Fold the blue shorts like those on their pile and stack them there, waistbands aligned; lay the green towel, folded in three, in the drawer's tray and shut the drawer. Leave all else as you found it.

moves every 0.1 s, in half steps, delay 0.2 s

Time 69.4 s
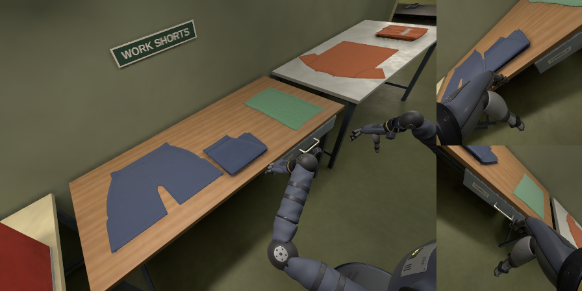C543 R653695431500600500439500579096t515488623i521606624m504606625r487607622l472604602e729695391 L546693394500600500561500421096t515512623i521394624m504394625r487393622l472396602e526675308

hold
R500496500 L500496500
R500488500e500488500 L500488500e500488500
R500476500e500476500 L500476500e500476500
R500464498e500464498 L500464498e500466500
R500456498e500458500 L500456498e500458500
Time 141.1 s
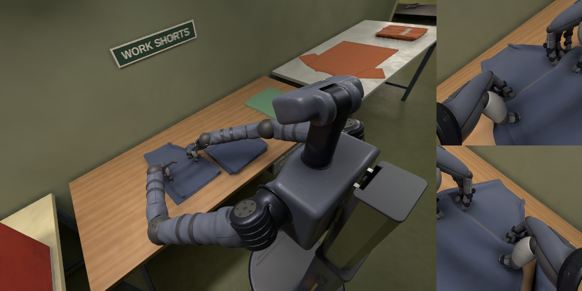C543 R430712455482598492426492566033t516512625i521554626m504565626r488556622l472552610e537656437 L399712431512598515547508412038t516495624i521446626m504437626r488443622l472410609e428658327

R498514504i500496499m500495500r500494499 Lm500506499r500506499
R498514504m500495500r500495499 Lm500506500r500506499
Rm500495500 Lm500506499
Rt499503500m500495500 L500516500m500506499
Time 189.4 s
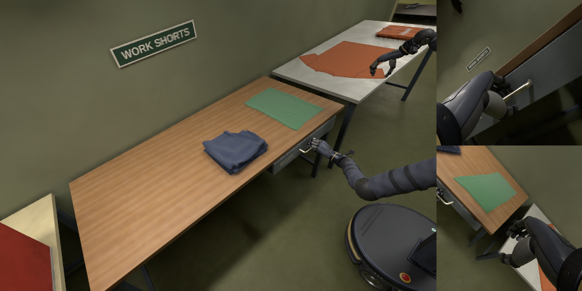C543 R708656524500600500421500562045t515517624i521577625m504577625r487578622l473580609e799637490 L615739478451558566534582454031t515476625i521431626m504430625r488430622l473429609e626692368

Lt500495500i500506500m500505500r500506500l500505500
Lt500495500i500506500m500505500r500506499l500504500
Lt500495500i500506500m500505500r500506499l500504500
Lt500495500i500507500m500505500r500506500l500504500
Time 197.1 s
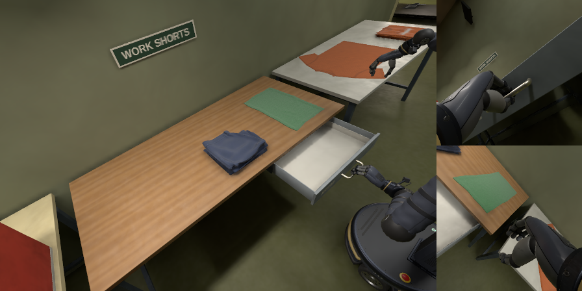C543 R708657524500600500421500562045t515517624i521577625m504577625r487578622l473580609e799637490 L654740425450558565533582453000t516456623i522446626m504450624r488444621l473441610e634698330

L515494479
L515494479
L515494479
L515494481
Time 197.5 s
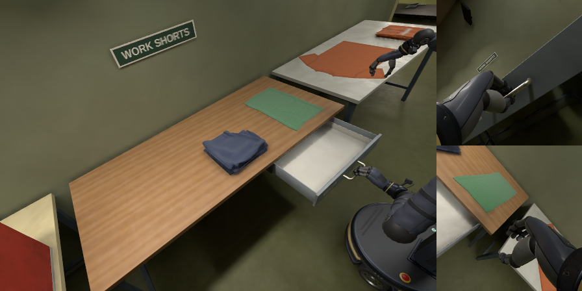C543 R708657524500600500421500562045t515517624i521577625m504577625r487578622l473580609e799637490 L656740423451558565532582452000t516456623i522446626m504450624r488444621l473442609e634698329

hold
hold
hold
L502498498500500500500
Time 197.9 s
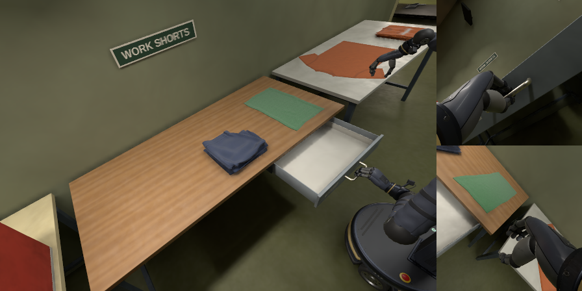C543 R708657524500600500421500562045t515517624i521577625m504577625r487578622l473580609e799637490 L657740421451558565532582452000t516456623i522446626m504450624r488444621l473442609e635698328

hold
hold
hold
L500500500500500500500
hold
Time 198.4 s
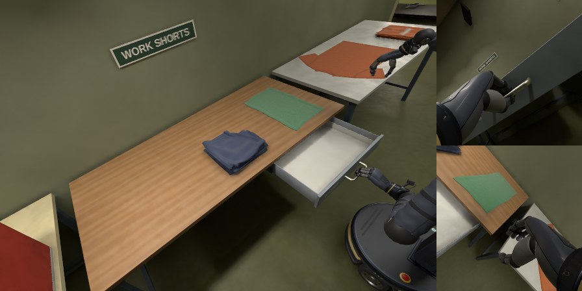C543 R708656524500600500421500562045t515517624i521577625m504577625r487578622l473580609e799637490 L657740421450558565532581451000t516456623i522447626m504450623r488445620l472442609e635698328

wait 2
Lt505467479i497523489l500503499
L502496496t502483492i499511496m500503498r500501500l500501500
L507494490502500498500t500501500i500499500m501500500r500499500l500499500
L509494490504500498500t500502500i500498500m500498500r500498500l500498500
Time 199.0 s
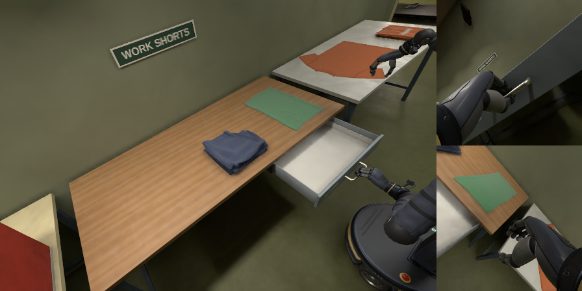C543 R708656524500600500421500562045t515517624i521577625m504577625r487578622l473580609e799637490 L657740421450558565531581451000t516456622i522447626m504451623r488445620l472442609e635698328

L509494490t499503500i500498500m500498500r500497500l500497500
Lt500503499i500497499m500497499r500497500l500497500
L504496494t500508500i500493499m500491499r500492500l500493500
Lt499520501i500483499m500486499r500484500l500488500
